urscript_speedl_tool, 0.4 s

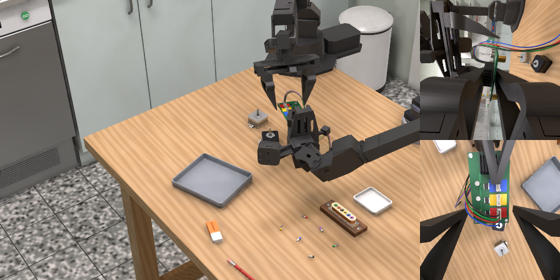R 136 924 1367, 4 96 -28, -98 -2 -21, 66. L 134 923 1315, -22 0 97, 2 100 0, 10. Camera 1907, -3 60 80, 100 5 0

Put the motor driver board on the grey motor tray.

speedl(in_tool([-0.002, 0.003, 0.005, -0.01, 0.01, 0.00]), a=5) # right
rq_move(103) # right
speedl(in_tool([0.001, 0.000, 0.001, 0.00, 0.01, 0.00]), a=5) # left
rq_move(254) # left
